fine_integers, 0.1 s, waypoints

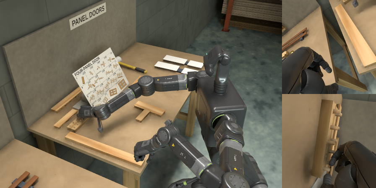R 719 -249 30, 6 -81 -58, 100 7 1, 9, tips 18 30 106, 18 64 108, 6 44 74, -10 40 66, -22 39 60. L 404 247 152, 0 -1 -100, -94 34 0, 14, tips 15 -26 125, 15 -68 125, 6 -44 74, -10 -40 66, -21 -39 60. Base. Camera 482 1101 1100, -6 -82 -57, -100 7 1
71941,-24943,3010,15817,16828,-8049,923,1752,2976,10637,1755,6430,10776,631,4367,7445,-981,3995,6588,-2150,3886,5954,40371,24681,15152,17943,-25680,103,1442,1522,-2626,12450,1537,-6753,12525,644,-4383,7412,-988,-4023,6603,-2149,-3917,5976,0,0,0

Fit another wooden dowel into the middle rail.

71897,-24961,2678,15727,16905,-8300,38,1749,3399,10635,1826,5489,10753,616,4372,7383,-994,3999,6654,-2125,3923,5926,40411,24635,15161,17955,-25652,131,1470,1508,-2637,12450,1529,-6784,12559,635,-4315,7387,-971,-4030,6560,-2116,-3908,6052,19,61,12
